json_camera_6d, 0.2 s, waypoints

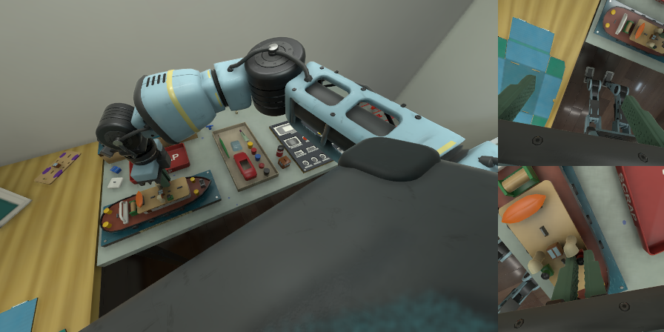R -250 45 498, 0 58 81, -18 -80 58, 9. L -407 55 101, 0 58 81, 84 -44 31, 110. Base. Head -32 54. Camera 517, 0 -58 -81
{"right": {"position": [-0.250, 0.045, 0.498], "rotation": [-0.984, 0.144, -0.104, -0.177, -0.798, 0.575], "gripper": 0.009}, "left": {"position": [-0.407, 0.055, 0.101], "rotation": [-0.535, -0.688, 0.490, 0.845, -0.436, 0.310], "gripper": 0.110}, "base": [0.000, 0.000, 0.000], "head": [-0.566, 0.950]}

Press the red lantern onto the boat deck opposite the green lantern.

{"right": {"position": [-0.250, 0.049, 0.503], "rotation": [-0.984, 0.144, -0.103, -0.177, -0.799, 0.575], "gripper": 0.007}, "left": {"position": [-0.407, 0.055, 0.101], "rotation": [-0.535, -0.688, 0.490, 0.845, -0.436, 0.310], "gripper": 0.110}, "base": [0.000, 0.000, 0.000], "head": [-0.565, 0.950]}
